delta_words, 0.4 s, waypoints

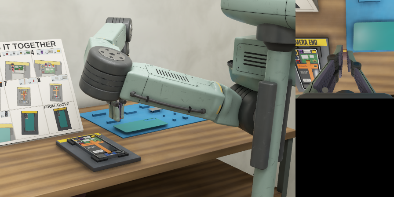R -76 404 1330, 0 100 0, 82 0 57, 8. Base. Camera 477, 1 26 97, 100 -3 0

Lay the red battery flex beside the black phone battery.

R left 35 down 9 near 76 tipaway 0 close 2 B500500500
